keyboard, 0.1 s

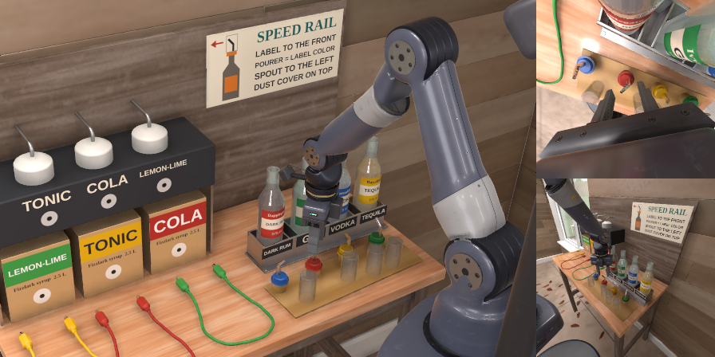R 148 1027 1389, -1 100 1, 29 -1 96, 43. Base. Camera 1125, 2 53 85, 100 -5 0

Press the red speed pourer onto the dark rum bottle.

> f11
